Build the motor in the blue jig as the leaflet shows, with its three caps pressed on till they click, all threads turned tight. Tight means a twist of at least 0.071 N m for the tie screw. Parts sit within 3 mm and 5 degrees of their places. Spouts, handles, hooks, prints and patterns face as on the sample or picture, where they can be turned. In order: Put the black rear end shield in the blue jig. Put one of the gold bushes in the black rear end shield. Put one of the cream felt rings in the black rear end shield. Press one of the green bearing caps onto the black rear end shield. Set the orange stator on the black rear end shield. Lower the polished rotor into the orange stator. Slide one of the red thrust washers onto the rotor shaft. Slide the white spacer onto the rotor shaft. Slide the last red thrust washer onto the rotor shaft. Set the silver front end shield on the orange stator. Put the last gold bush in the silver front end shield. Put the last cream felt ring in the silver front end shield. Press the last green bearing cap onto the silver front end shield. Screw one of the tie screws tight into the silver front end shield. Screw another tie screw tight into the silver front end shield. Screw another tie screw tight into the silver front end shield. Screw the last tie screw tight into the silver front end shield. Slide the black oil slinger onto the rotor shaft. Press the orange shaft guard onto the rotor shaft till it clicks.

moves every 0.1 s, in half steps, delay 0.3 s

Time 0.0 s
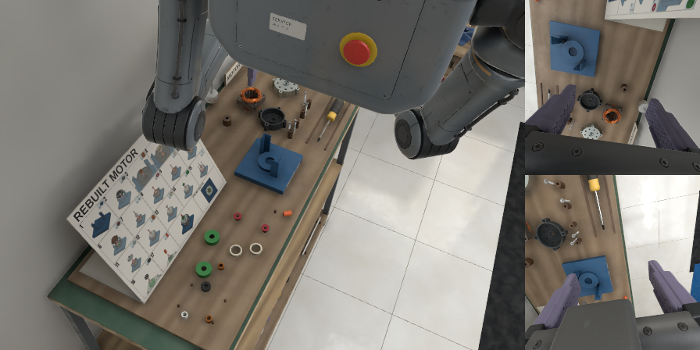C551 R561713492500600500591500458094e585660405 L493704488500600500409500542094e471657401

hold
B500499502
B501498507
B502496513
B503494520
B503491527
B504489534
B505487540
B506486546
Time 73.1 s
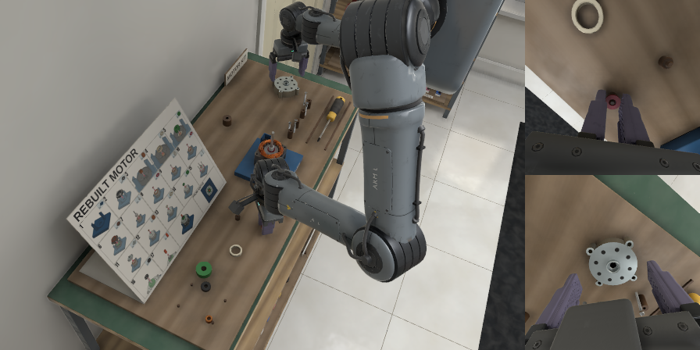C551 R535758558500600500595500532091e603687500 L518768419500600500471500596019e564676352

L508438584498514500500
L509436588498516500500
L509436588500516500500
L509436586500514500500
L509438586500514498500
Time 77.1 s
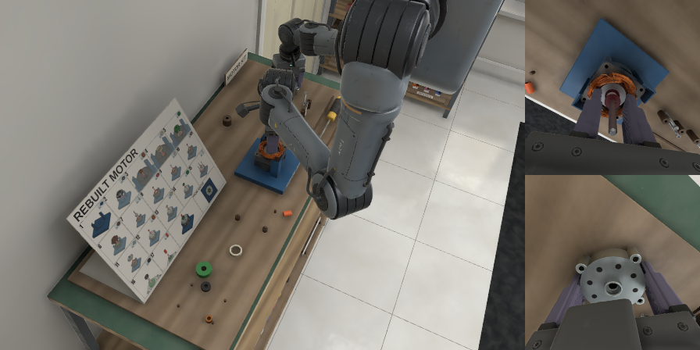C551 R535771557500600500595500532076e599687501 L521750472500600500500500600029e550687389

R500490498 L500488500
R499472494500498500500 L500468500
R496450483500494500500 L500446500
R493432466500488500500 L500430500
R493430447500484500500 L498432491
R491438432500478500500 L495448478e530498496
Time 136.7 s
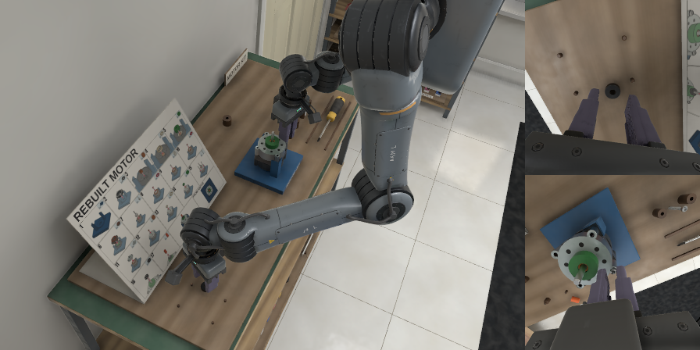C551 R531743476500600501558500582013e615686509 L483764377500600500435500576036e568685386

R500500500500386500500
R500500500500384500500
R500500500500384498500
R500500498500384498500
R500500500500384500500
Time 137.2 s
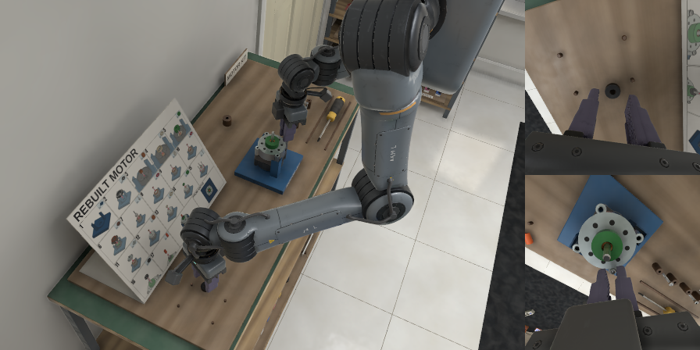C551 R531743476499600500454500589013e616686505 L483764377500600500435500576036e568685386

R500500500500386500500
R500500500500386500500
R498500500500384500500
R500500500500384500500
R500500500500384500500
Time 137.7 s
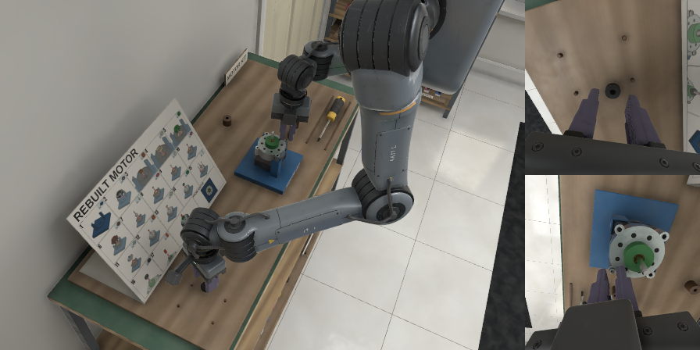C551 R531743476500600500400500509013e614686499 L483764377500600500435500576036e568685386

R500500500500384500500
R500500500500384500500e493500486
R500500500500384500500e500500498
R502500500500386500500e502500502
R500504500500390500500e497500505
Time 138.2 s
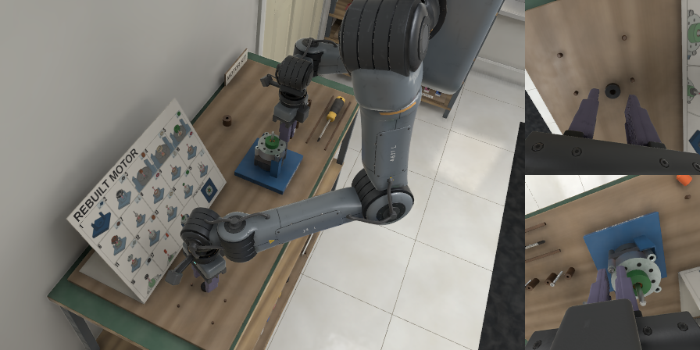C551 R531743476500600500447500415013e610686492 L483764377500600500435500576036e568685386

R500516500500410500500e495502523
R500524500500434500494e490504537
R500518502500464500500
R500506500
hold
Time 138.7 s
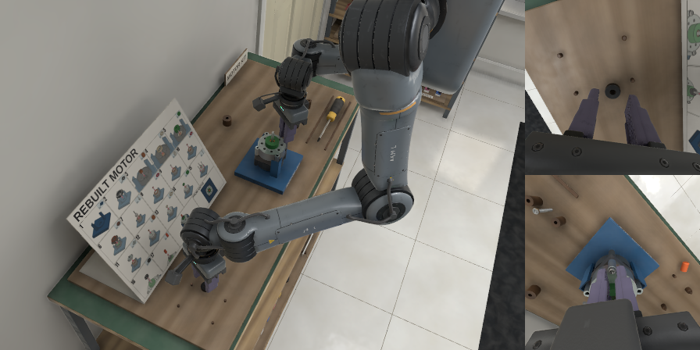C551 R531745476500600500553500415013e609686494 L483764377500600500435500576036e568685386

hold
hold
R500500498500504500497
R500500498500528500500
R500500498500556500500
R500500498500582500500
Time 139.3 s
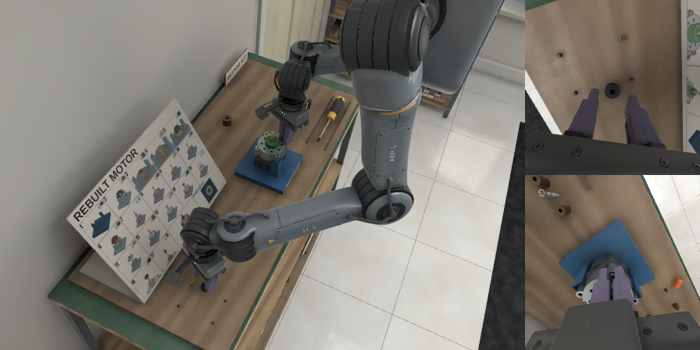C551 R531747476500600500566500425008e608687498 L483764377500600500435500576036e568685386

R500500498500604500500
R500500498500614500500
R500500498500616500500
R500500498500618500500
R500500498500618500500
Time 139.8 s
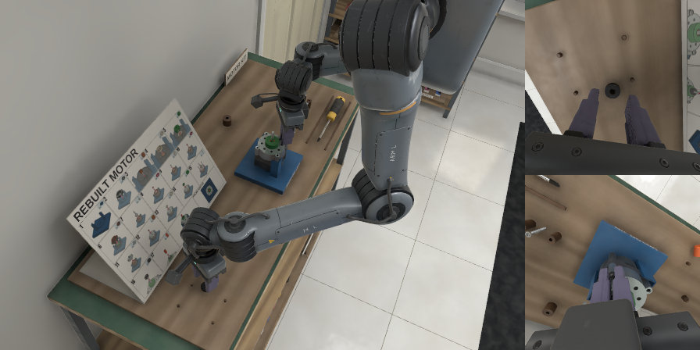C551 R531747476500600500513500401008e611687500 L483764377500600500435500576036e568685386

R500500498500618500500
R500500498500618500500
R498500498500618500500
R498500498500616500500
R498500498500616500500
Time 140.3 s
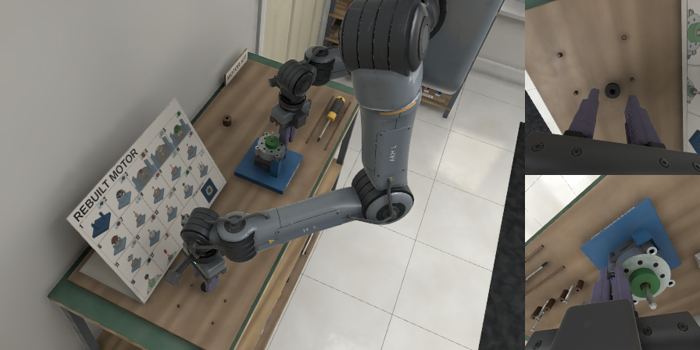C551 R531747476500600500424500435008e615686504 L483764377500600500435500576036e568685386

R498500500500618500500
R498500500500618500500
R498500500500618500500
R498500500500618500500
R498500500500616500500
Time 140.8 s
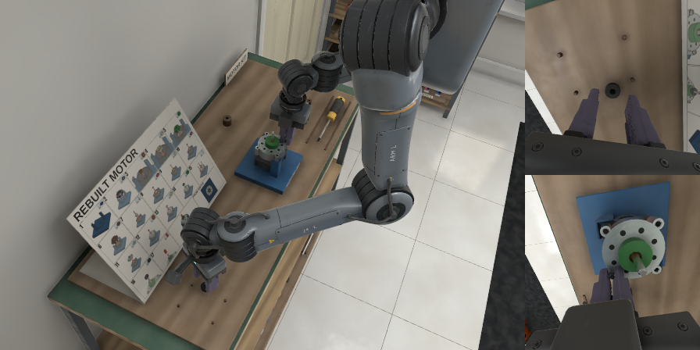C551 R531747476500600500413500549008e616686507 L483764377500600500435500576036e568685386

R498500500500616500500
R498498500500618500500
R498498502500618500500
R498498502500618500500e471504502
R498498500500616500500
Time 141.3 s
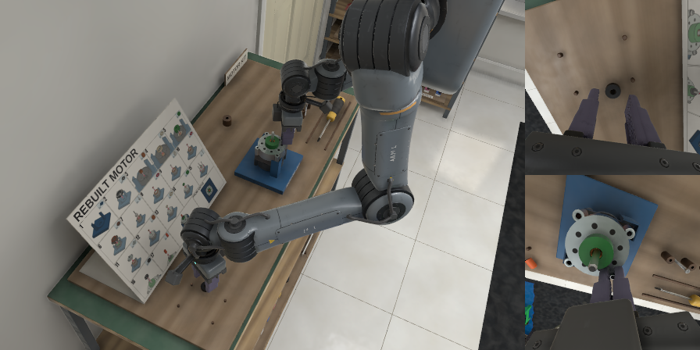C551 R531747476500600500504500600008e613686509 L483764377500600500435500576036e568685386

R498498500500616500500
R498500500500616500500
R498498502500616500500e480500500
R498498502500616500500e489500502
R500498502500616500500e498500502
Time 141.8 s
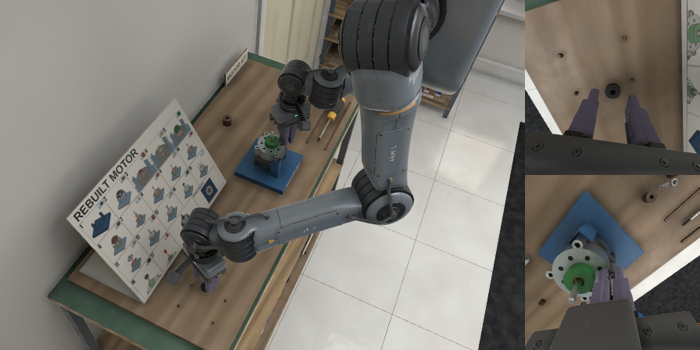C551 R531747476500600500591500541008e607687509 L483764377500600500435500576036e568685386

R500498502500616500500e500500502
R500498502500618500500e498500502
R500498502500616500500e500500502
R500498500500610500505e498500502
R500498500500592500500e495500503
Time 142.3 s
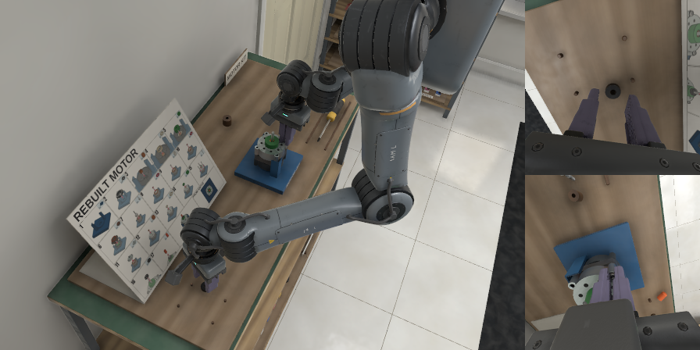C551 R531747476500600500578500438008e604687509 L483764377500600500435500576036e568685386

R498500500500568500500
R498500500500538500500
hold
R502500500
R502500500
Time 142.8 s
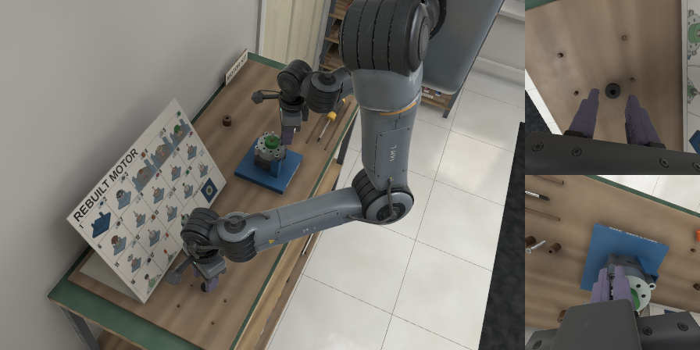C551 R531747476500600499500499400008e603687508 L483764377500600500435500576036e568685386

hold
hold
R500486500500476500500e501498523
R500474500500450500500e499496539
R499478504502424500500e508496528
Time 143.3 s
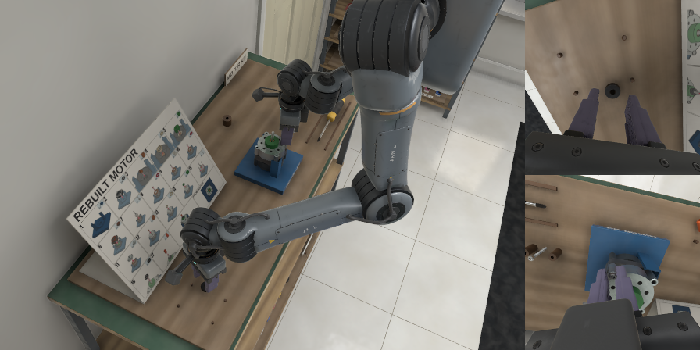C551 R531747476500600500494500400013e603687509 L483764377500600500435500576036e568685386

R500488500500404500500e519498508
R502494498498394500500
R500496498500392500500
R500496500500392500500
R500494500500392500500
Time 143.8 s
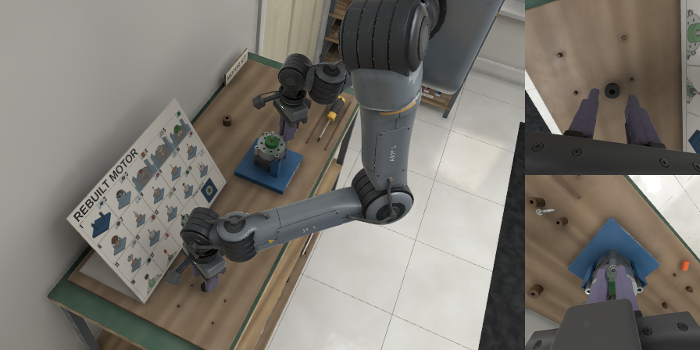C551 R531743476500600500555500417013e604686514 L483764377500600500435500576036e568685386

R500494500500392500500
R500496500500394500500
R500494500498394500500
R500492500498396500500
R500482500500414500500
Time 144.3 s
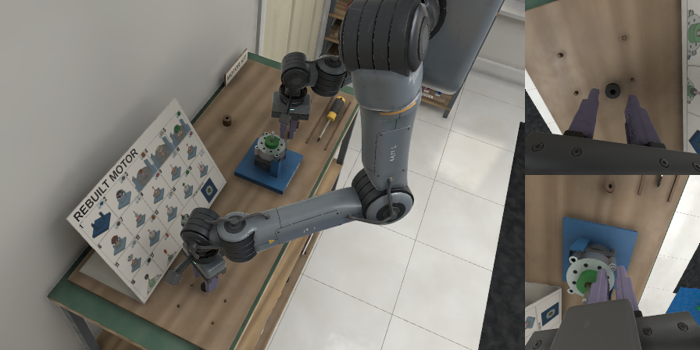C551 R531742476500600501600500505013e610686513 L483764377500600500435500576036e568685386

R500470500500438500500
R499464504500466500500
R501466506500488500510
R506484518500492500500
R509504533500488500500
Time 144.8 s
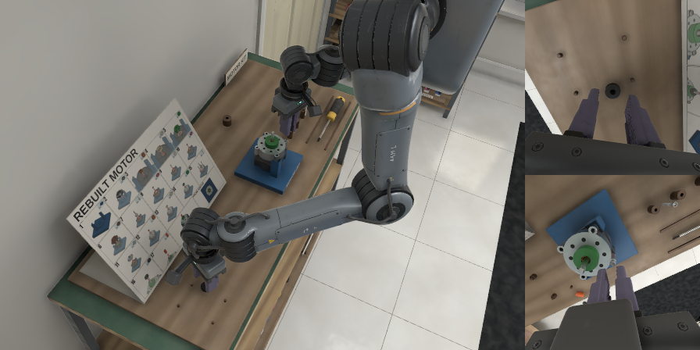C551 R531736476500600500568500573013e613686511 L483764377500600500435500576036e568685386

R516524549500480500500
R519540562500474500500
R523550573500470500500
R521552579500466500500
R523552579500466500500
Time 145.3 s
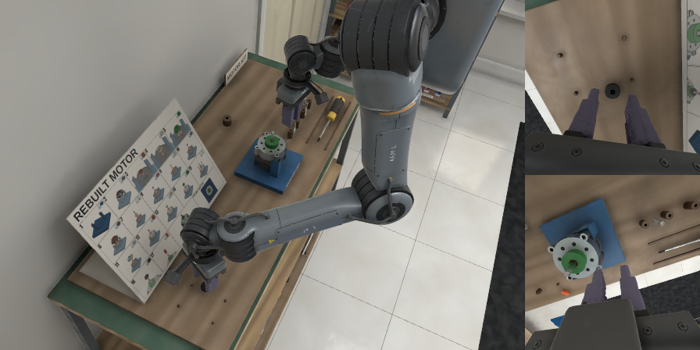C551 R533737485500600500556500583023e618685511 L483764377500600500435500576036e568685386

R523548573502470500500
R518536557502476500500
R510524539502482500500
R504512519
R501504506500498500500
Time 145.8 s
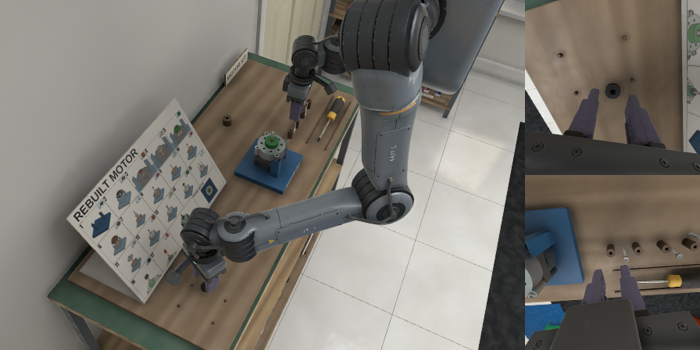C551 R540750505500600500530500595023e629683501 L483764377500600500435500576036e568685386

R500500500
hold
R500500500500502500500
R500504500500508500500
R500512500500514500500
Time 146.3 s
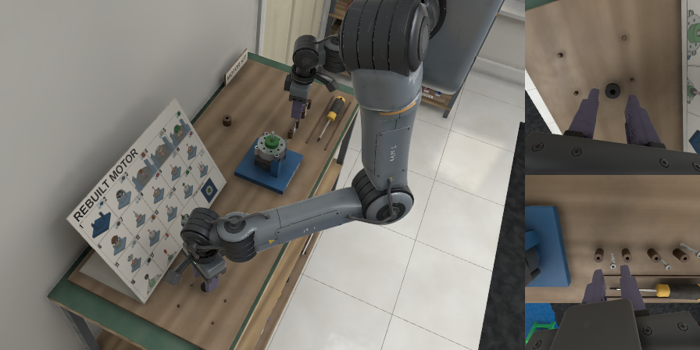C551 R540753509500600500524500597023e629683499 L483764377500600500435500576036e568685386

R500522500500516500500
R500528500500514500500
R498526498500508500500
R498522498
R500514500
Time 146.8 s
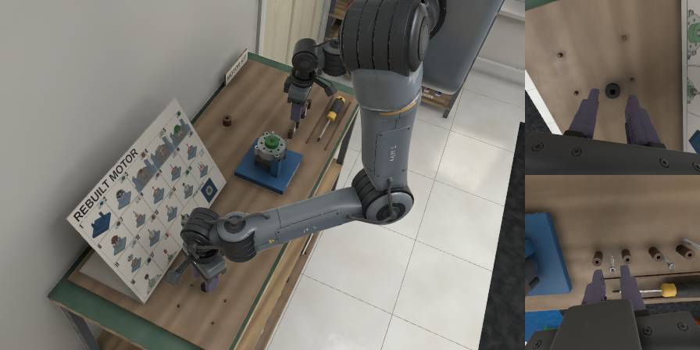C551 R540756509500600500534500594023e629683499 L483764377500600500435500576036e568685386

hold
hold
R500500500500500500484
R500500500
hold
hold
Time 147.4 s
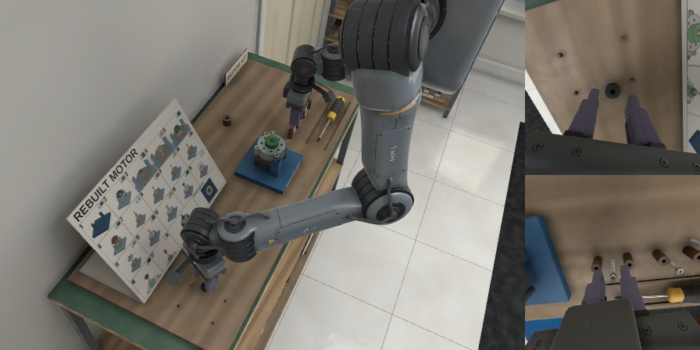C551 R540760509500600500536500593023e628683498 L483764377500600500435500576036e568685386

hold
hold
R500500500500500500497
hold
hold
R500482500
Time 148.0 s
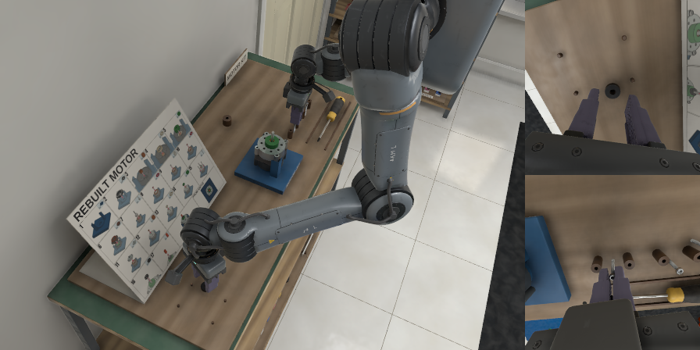C551 R540760509500600500536500593008e628683498 L483764377500600500435500576036e568685386

R498462500
R495450497500494500500
R490448492500484500500
R476454480500462500500
R458458468500440500500
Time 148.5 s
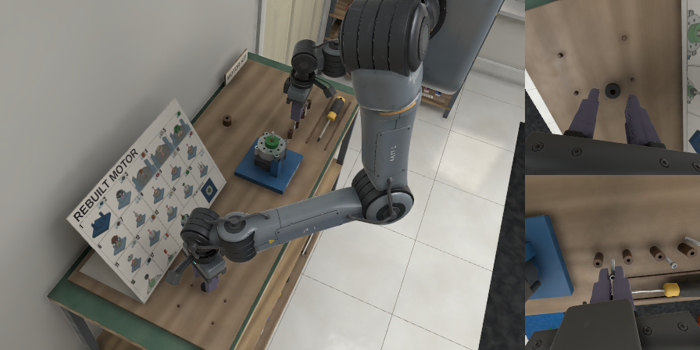C551 R540755509500600500535500594008e628683499 L483764377500600500435500576036e568685386

R442458458500420500500
R433458450500406500500
R430458445500398500500
R430460445500398500500
R434466448500402500500
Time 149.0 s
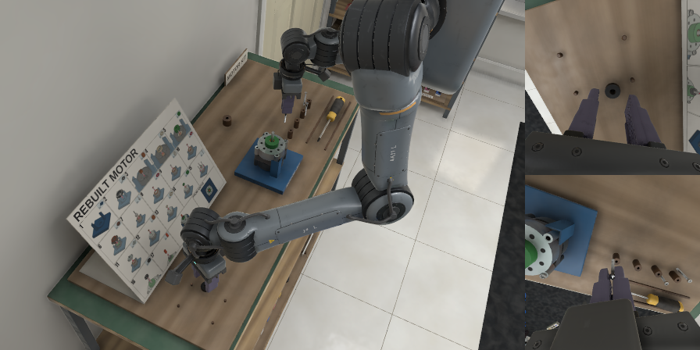C551 R530742501500600500483500599008e622685501 L483764377500600500435500576036e568685386

R440472450498408500500
R456480449498420500500
R473488449500432500500
R493494441500436500500
R507498434498438502500
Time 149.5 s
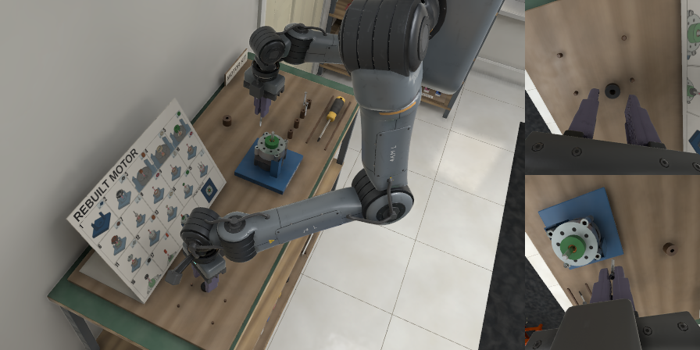C551 R513733488500600500415500553008e602687495 L483764377500600500435500576036e568685386

R509500441498450502500
R508502457500464500500
R503510478500482500500
R499516494
R500514500
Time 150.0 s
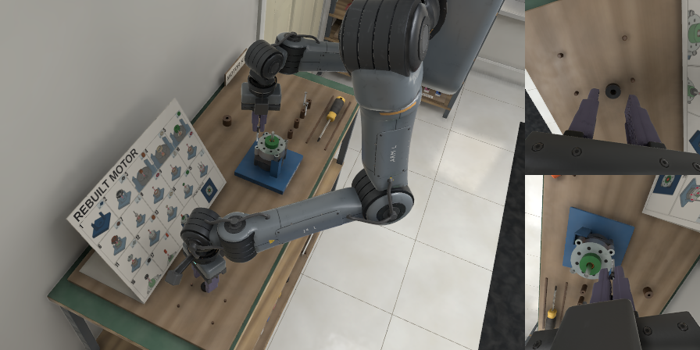C551 R511732472500600499400500496008e596686490 L483764377500600500435500576036e568685386

hold
R500500500500500500500
hold
hold
R504500501
R506500501
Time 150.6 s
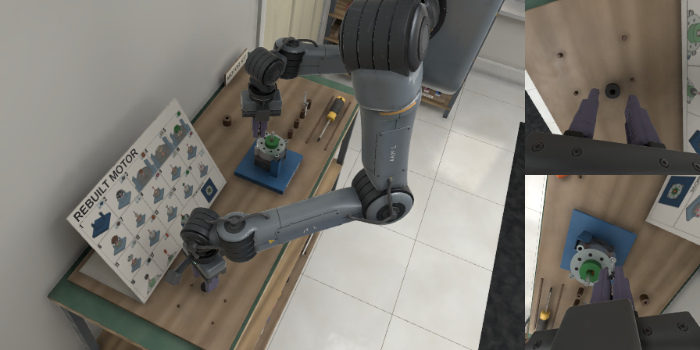C551 R511734469500600500401500487008e596686491 L483764377500600500435500576036e568685386

R506500501
hold
hold
hold
R502500500
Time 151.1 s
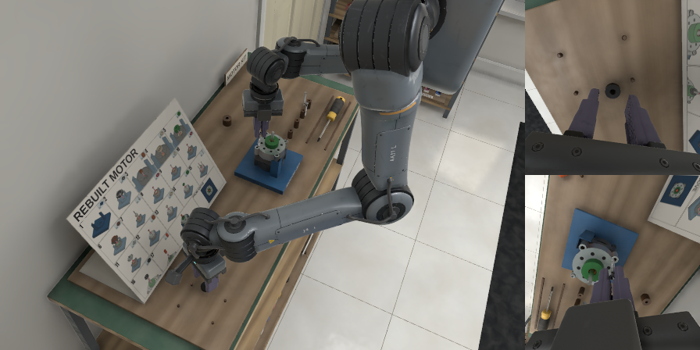C551 R512734469500600500401500487008e597686491 L483764377500600500435500576036e568685386

R503500503
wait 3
R502500500
R505500503
hold
hold
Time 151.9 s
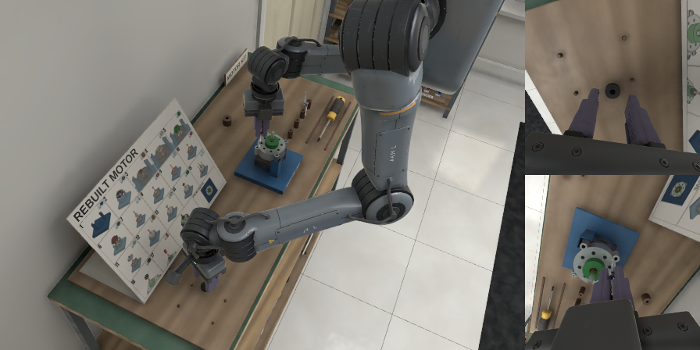C551 R513734469500600500401500487008e597686491 L483764377500600500435500576036e568685386

hold
R490500500
R484500498
R488498499
R496500499
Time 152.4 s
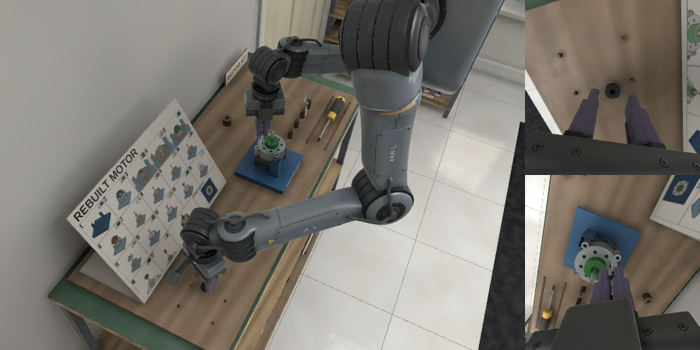C551 R513734470500600500401500487008e598686491 L483764377500600500435500576036e568685386

R500500500
hold
R500500500
R500506500
R502514500
R500520500
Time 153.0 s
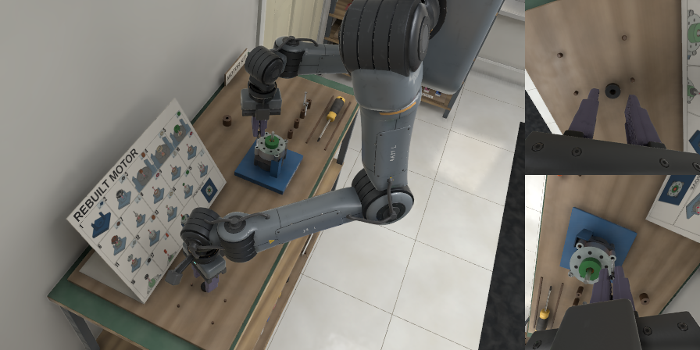C551 R511734470500600500401500487008e596686491 L483764377500600500435500576036e568685386

R500524500
R500524500
R502522500
R500518500
R500512500
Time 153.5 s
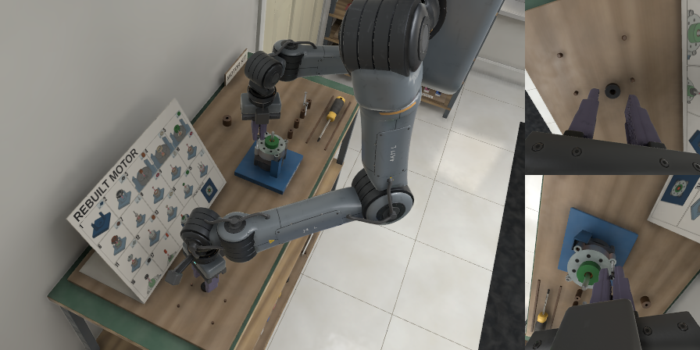C551 R511738469500600500401500487008e595687493 L483764377500600500435500576036e568685386

R500506500
hold
hold
R500490500
R500472500
R500462500
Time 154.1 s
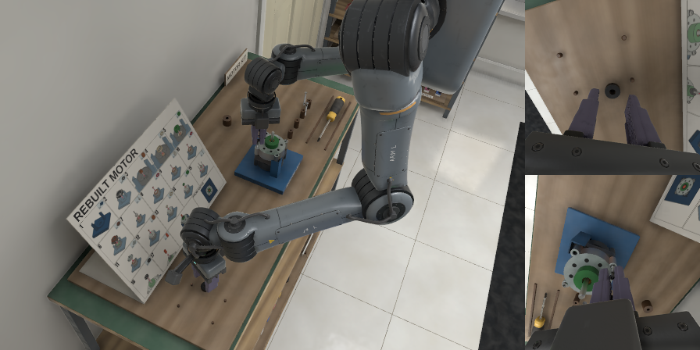C551 R511742470500600500401500487008e595687495 L483764377500600500435500576036e568685386

R500464500
R500480500
R500494500
hold
hold
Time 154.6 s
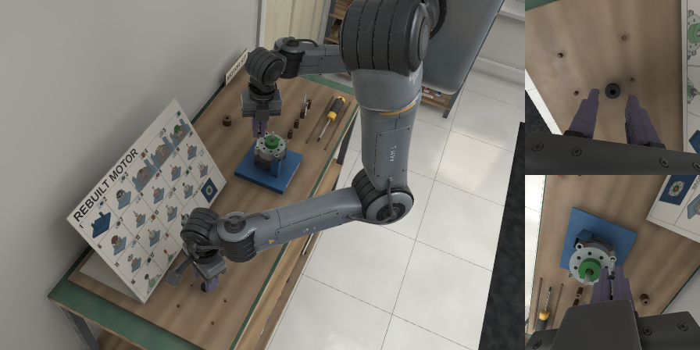C551 R511734470500600500401500487008e596686491 L483764377500600500435500576036e568685386

R500506500
R500512498
R500520500
R500524500
R500524500
R502522500
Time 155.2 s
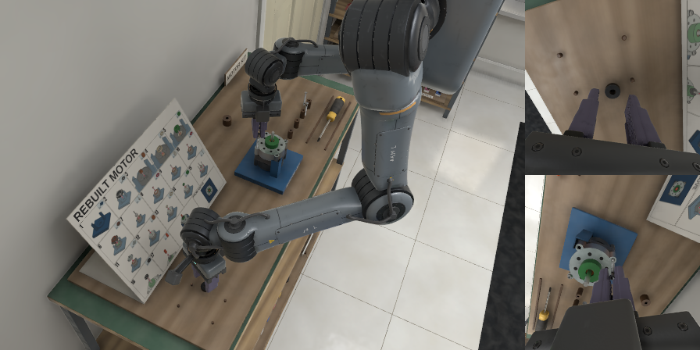C551 R511735470500600500401500487008e596686492 L483764377500600500435500576036e568685386

R500518500
R500512500
R500506500
hold
hold
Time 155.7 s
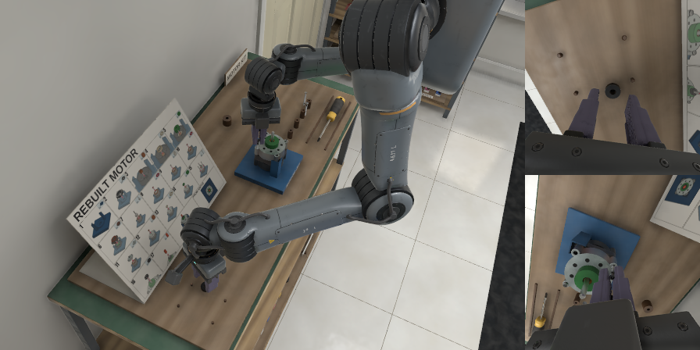C551 R511742470500600500401500487008e595687495 L483764377500600500435500576036e568685386

R500490500
R500472500
R500462500
R500464500
R502480500
R500494500
hold
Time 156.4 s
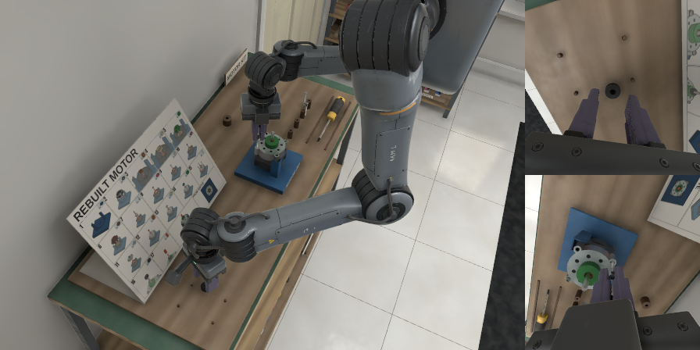C551 R511737470500600500401500487008e596686492 L483764377500600500435500576036e568685386

hold
R500506498
R498512498
R498520500
R500524500
R500524500
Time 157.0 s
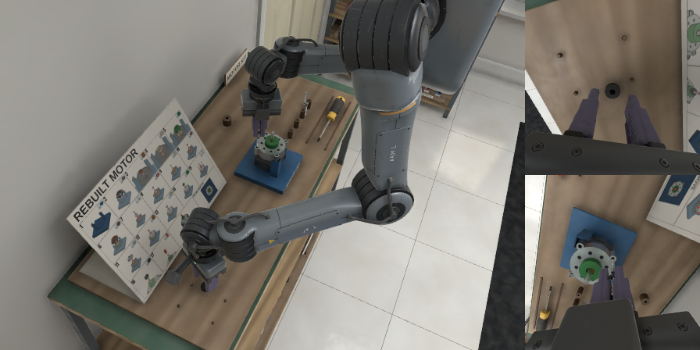C551 R511735469500600500401500487008e596686491 L483764377500600500435500576036e568685386

R500522500
R500518500
R500512500
R500508500
hold
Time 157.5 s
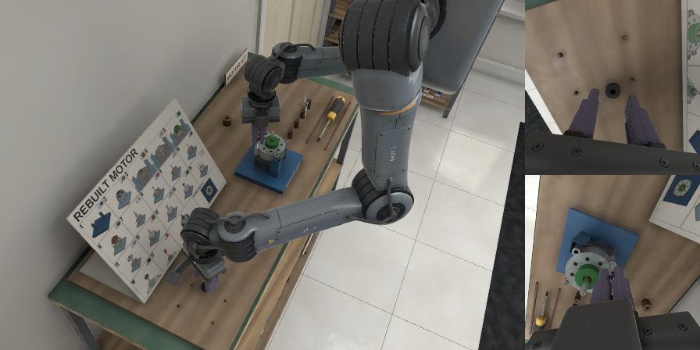C551 R511741469500600500401500487008e595687495 L483764377500600500435500576036e568685386

hold
R500490500
R500472500
R500462500
R500466500
R500480500
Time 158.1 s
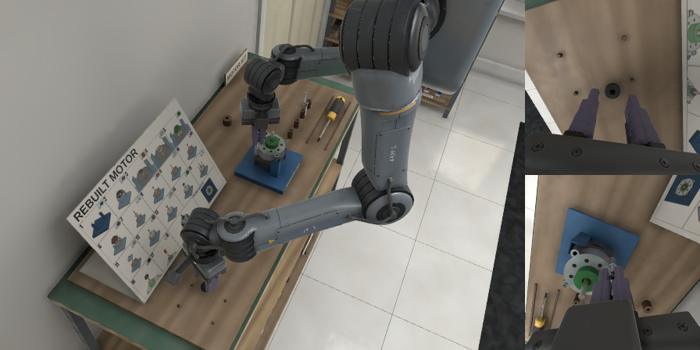C551 R511741469500600500401500487008e595687495 L483764377500600500435500576036e568685386

R500492500
hold
hold
R500502500
R502504498
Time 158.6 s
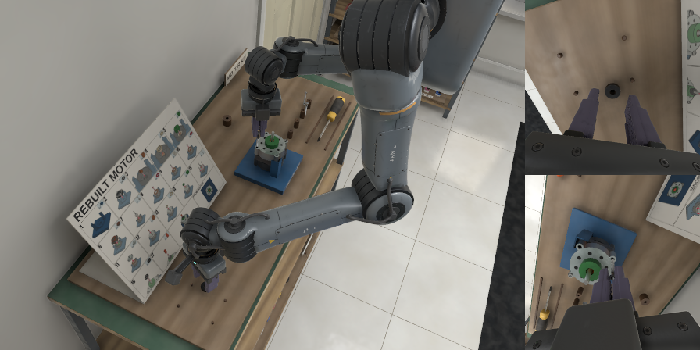C551 R511734469500600500401500487008e596686491 L483764377500600500435500576036e568685386

R502508498
R500510500
R500516502
R500524500
R502526500
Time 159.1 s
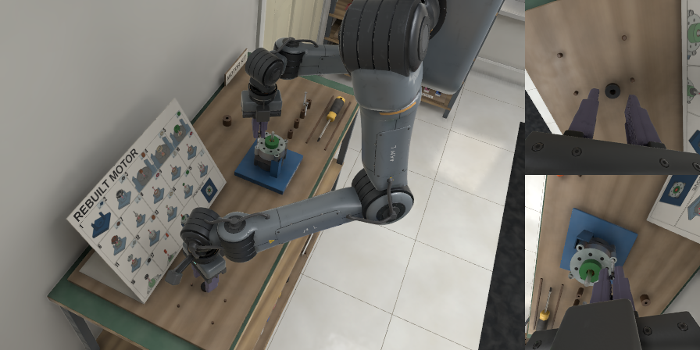C551 R512735469500600500401500487008e596686491 L483764377500600500435500576036e568685386

R500520500
R500516498
R500514500
hold
R500502500
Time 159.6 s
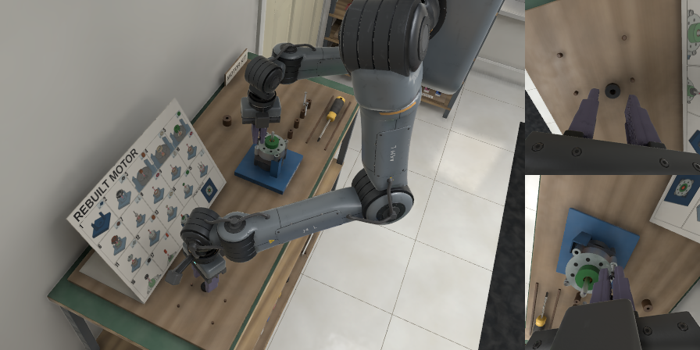C551 R512741469500600500401500487008e595687495 L483764377500600500435500576036e568685386

hold
hold
R500506500500452500500
R500512500500402500500
R500514500500386500500
R500512500500386500500
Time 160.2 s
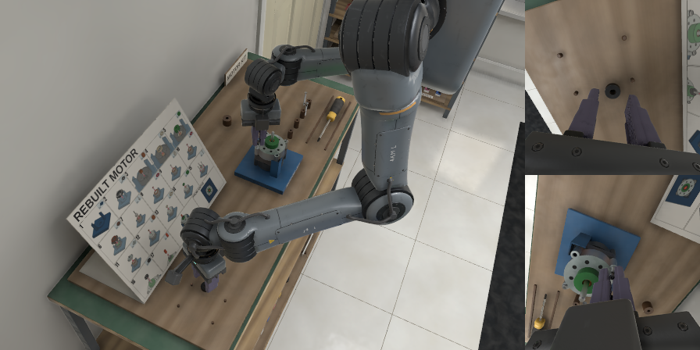C551 R511742469500600500402500483008e595687496 L483764377500600500435500576036e568685386

R500510500500384500500
R500510500500384500500
R500508500500386500500e484498509
R500506500500386500500e496500507
R500506500500386500500e497500505
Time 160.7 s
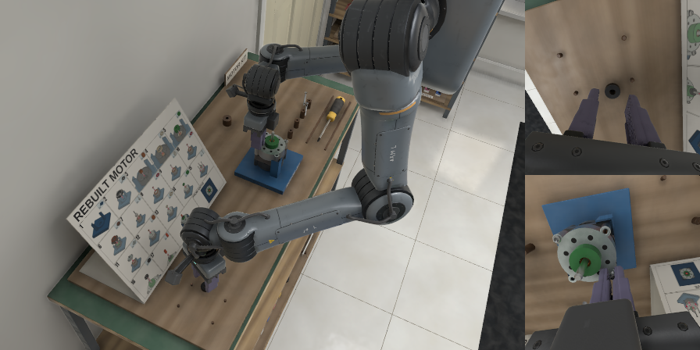C551 R511746469500600500470500405008e589686496 L483764377500600500435500576036e568685386

R500504502500396500500e495500505
R500504502500460500504
R502504502500530500500
R502504502502580500500
R502504502502606498500
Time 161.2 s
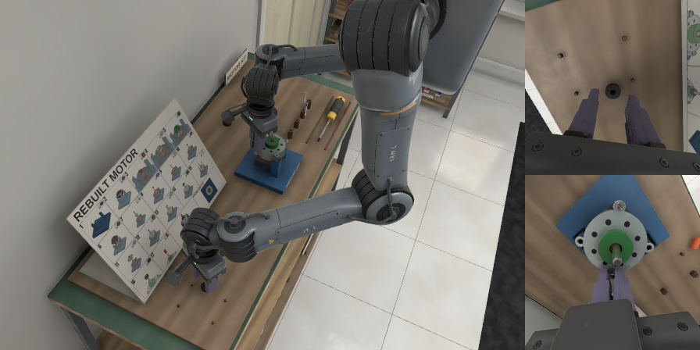C551 R511747469500600499562499421008e586686497 L483764377500600500435500576036e568685386

R502504502500616500500
R502504502500618500500
R502504500500620500500
R502504500500620500500
R502504500500620500500
